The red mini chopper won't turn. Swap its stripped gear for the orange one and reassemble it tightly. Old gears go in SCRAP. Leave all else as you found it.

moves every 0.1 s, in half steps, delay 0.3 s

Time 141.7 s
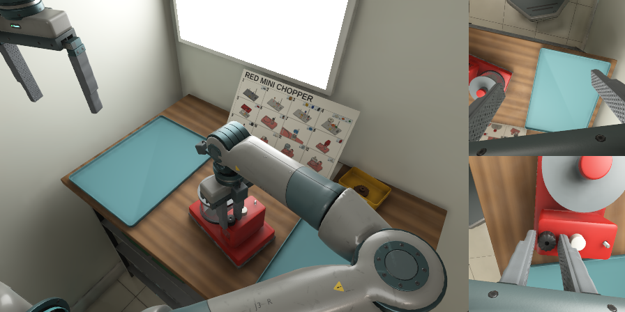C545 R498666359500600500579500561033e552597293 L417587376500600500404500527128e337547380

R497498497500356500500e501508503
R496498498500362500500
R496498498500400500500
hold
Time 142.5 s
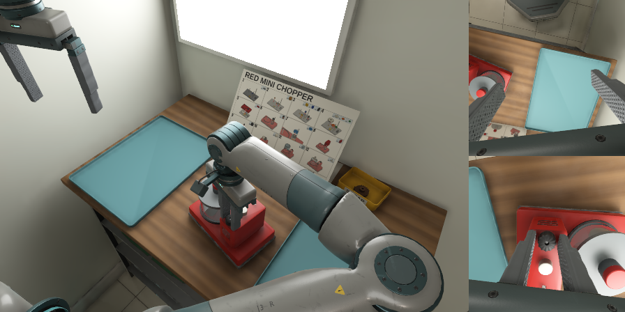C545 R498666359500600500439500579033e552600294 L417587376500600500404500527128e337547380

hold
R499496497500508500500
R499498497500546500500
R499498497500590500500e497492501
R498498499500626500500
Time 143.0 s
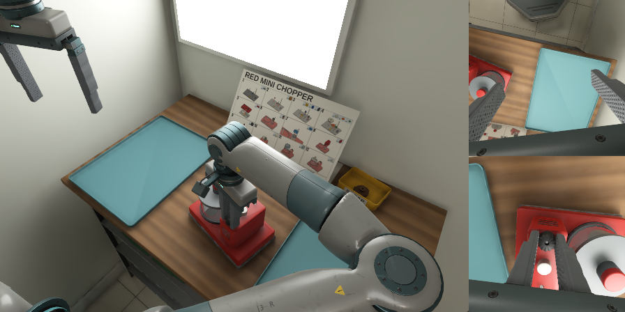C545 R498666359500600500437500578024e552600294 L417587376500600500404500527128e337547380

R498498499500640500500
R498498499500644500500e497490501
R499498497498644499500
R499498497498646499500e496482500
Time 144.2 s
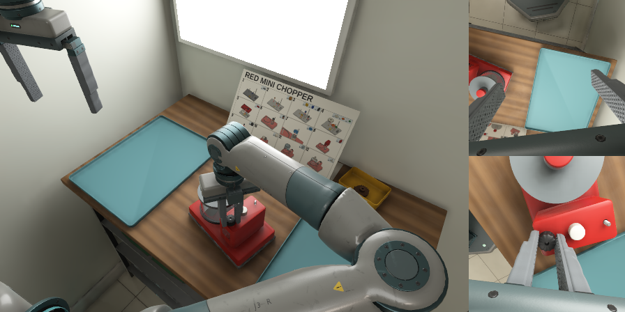C545 R498666359500600500596500527024e551595293 L417587376500600500404500527128e337547380

R499498497499646502500e492484503
R498498499499646502500
R498498499500646500500
R499498497500646500500e496486500
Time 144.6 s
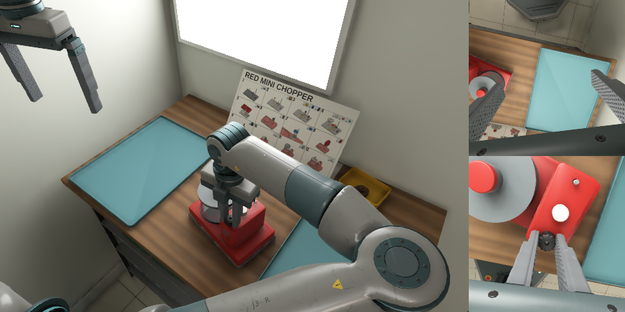C545 R498666359500600500579500439024e551594292 L417587376500600500404500527128e337547380

R499498497500638500500
R499498497500598500500
R499498497500554500500
hold
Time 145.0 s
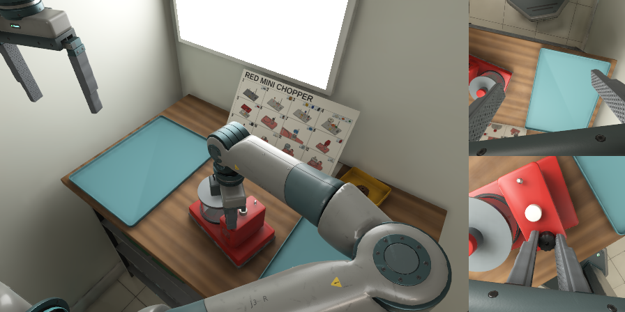C545 R498666359500600500517500402024e550591292 L417587375500600500404500527128e337547380

hold
hold
hold
R498498499500498500510
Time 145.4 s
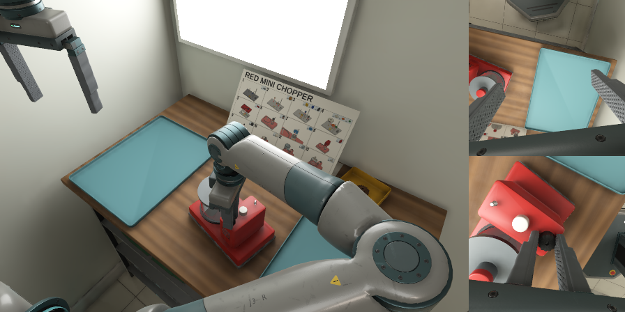C545 R498666359500600500465500406024e550590292 L417587376500600500404500527128e337547380

R498498499500498500509
hold
hold
R496496498500476500500
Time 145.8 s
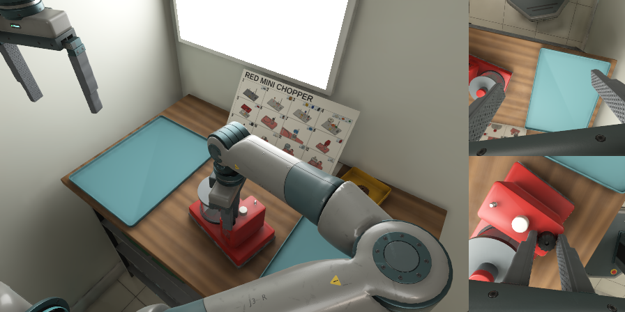C545 R498666359500600500464500407034e550590292 L417587376500600500404500527128e337547380

R496496498500430500500e500502504
R497498497500390500500
R498498499500366500500
R498498499500358500500e505516504
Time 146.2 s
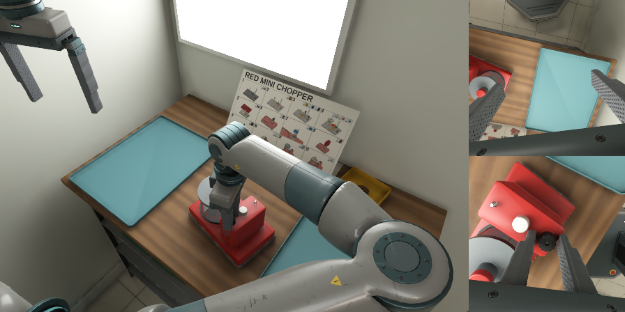C545 R498666359500600500465500406033e550590292 L417587376500600500404500527128e337547380

R498498499502356501500
R496498498502354501500e502508501
R497498497502354501500
R496496498500354500500
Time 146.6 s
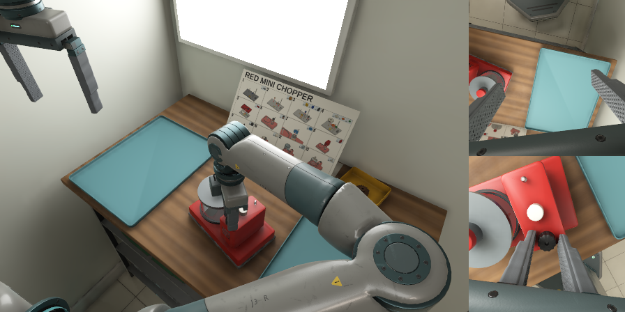C545 R498666359500600499534500406033e550592293 L417587376500600500404500527128e337547380

R496496498500356500500
R498498499500356500500e502510505
R498498499502356501500
R498498499502354501500
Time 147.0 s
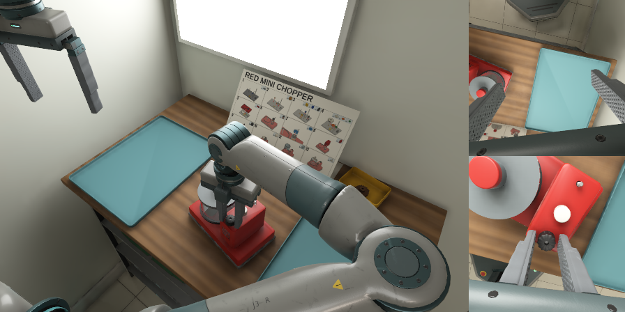C545 R498666359500600500593500462033e551594293 L417587376500600500404500527128e337547380

R497498497502354501500e501510503
R497498497500354500500
R498496499500354500500
R498498499500354500500
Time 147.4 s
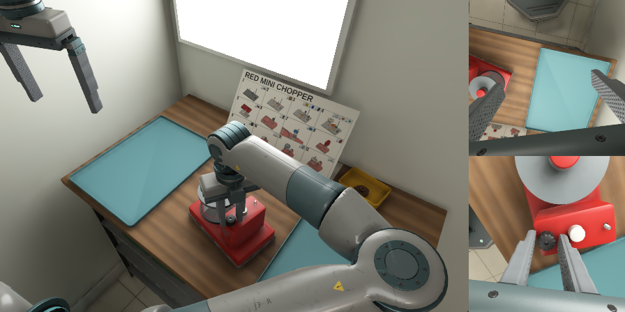C545 R498665359500600500590500543033e552596293 L417587376500600500404500527128e337547380

R498498499500356500500e502512505
R498498499500356500500
R496498498500356500500
R496498498500354500500e503510503
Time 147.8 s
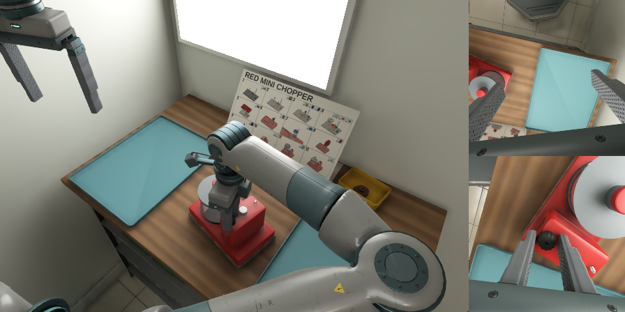C545 R498665359500600500528500596033e552598293 L417587376500600500404500527128e337547380

R496498498500354500500
R498498499502354501500
R499498497500356500500e500508504
R499496497500356500500
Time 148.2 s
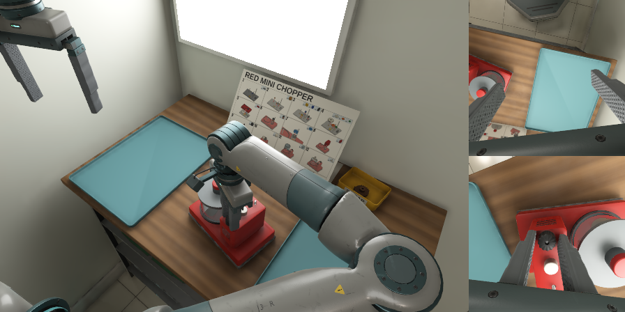C545 R498666359500600500447500585033e552600294 L417587376500600500404500527128e337547380

R497496497500354500500
R496498498500380500500e499506506
R496498498500424500500
hold
